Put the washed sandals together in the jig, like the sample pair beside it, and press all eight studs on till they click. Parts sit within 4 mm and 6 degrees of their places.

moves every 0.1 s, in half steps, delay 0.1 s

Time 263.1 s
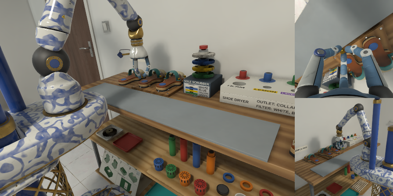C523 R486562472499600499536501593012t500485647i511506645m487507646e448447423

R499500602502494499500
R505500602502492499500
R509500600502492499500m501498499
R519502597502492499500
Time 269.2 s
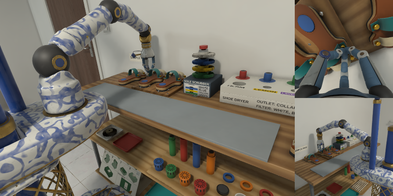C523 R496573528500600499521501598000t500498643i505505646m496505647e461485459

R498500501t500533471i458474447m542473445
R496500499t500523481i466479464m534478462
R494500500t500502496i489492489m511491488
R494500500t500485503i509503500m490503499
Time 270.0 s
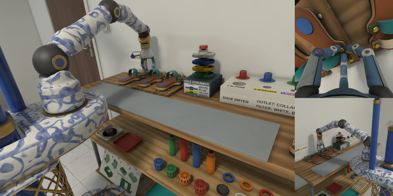C523 R495575528500600499521501598021t500481646i516509647m484509646e461485460

R499512498
hold
R500500500
hold
Rt500503500i497498500m502499500
Rt500505500i496497500m504498500
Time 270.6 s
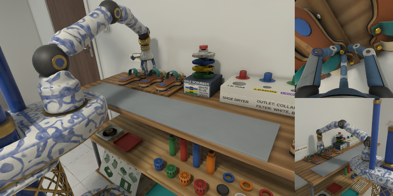C523 R495577528500600499521501598022t500481646i517510647m483509646e461486460

Ri496497500
Rt500505500i495497500m504498500
Rt500501499i498499499m501499499
Rt500502498i497499498m503498498
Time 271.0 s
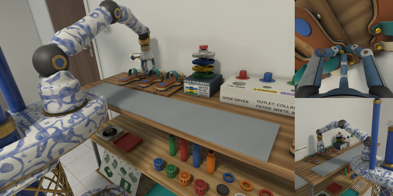C523 R495577528500600499521501598013t500485647i512507647m486508647e461486460

hold
R500498500t500504499i497499499m504497499
R499494498
R499490498
R500488500m504497498
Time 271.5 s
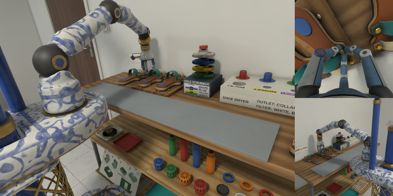C523 R495576528500600499521501598010t500486646i508505645m487508647e461485460

R500492500
hold
Rt500501500
hold
R500496500
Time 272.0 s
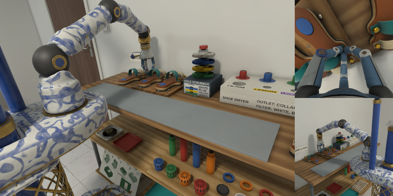C523 R495575528500600499521501598005t500489646i508505645m489506646e461485460

R500484500t500493501i506503502m496503501
R497470497t500482501i517509502m485509501
R483456489t500475501i523513502m479512502
R467450478t500480500i519511500m482510500
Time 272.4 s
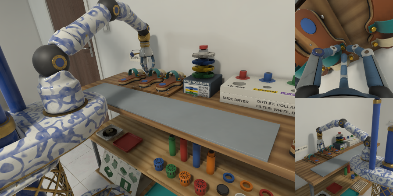C523 R493569527500600500521500598035t500473647i521512647m478513647e459481458

R446448466m489506500
R432450456
R424454452t500499500i502501500
R422456451
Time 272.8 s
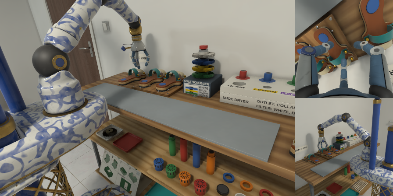C523 R479558518501600500521500598059t500462647i532519646m468519647e451464448

R424458450
R424460450
R424460452
R426462451
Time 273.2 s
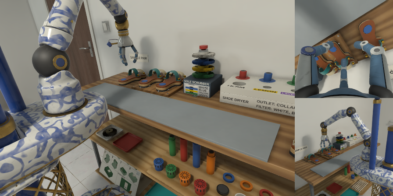C523 R463549507501600500521500598059t500462647i533519646m467519647e441451437

R432470456
R441480463
R457492474
R475502483
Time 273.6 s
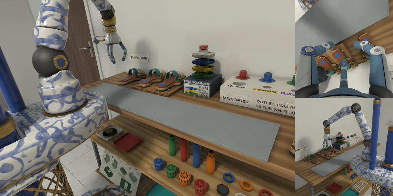C523 R450544499501600500521500598059t500462647i533519646m467519647e433445428

R489504491
hold
R500500500
hold
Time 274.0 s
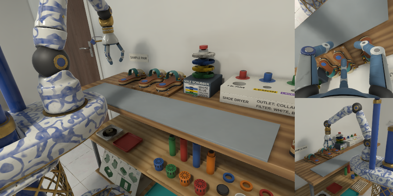C523 R448545498500600499521500598059t500462647i533519646m467519647e433445428

hold
hold
hold
hold
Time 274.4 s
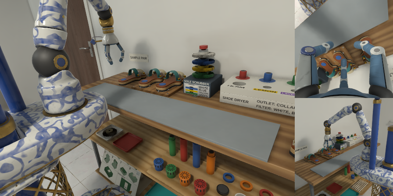C523 R448545498500600499521501598059t500462647i533519646m467519647e433445428

hold
R500500500
hold
hold
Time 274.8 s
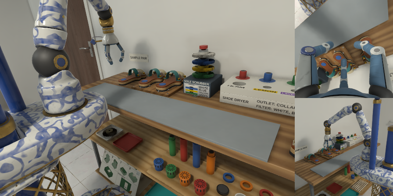C523 R448545498500600499521501598059t500462647i533519646m467519647e433445428

done
